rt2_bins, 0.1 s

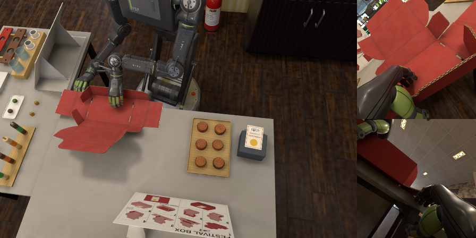R 445 -274 740, 88 25 -41, 40 9 91, 56, tips 16 11 124, 21 83 125, 4 81 125, -12 84 122, -28 86 109. L 416 -68 794, 4 -1 -100, -96 -28 -3, 74, tips 15 -2 124, 20 -93 125, 3 -90 123, -13 -86 122, -27 -85 111. Base. Camera 916 570 2011, -38 -21 -90, -40 91 -4

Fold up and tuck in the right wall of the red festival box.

0 128 130 138 133 141 135 103 128 128 128 128 128 128 128 128 128 128 128 128 128 128 128 128 128 128 128 128 128 62 128 128 128 128 128 128 128 128 128 128 128 128 128 128 128 128 128 128
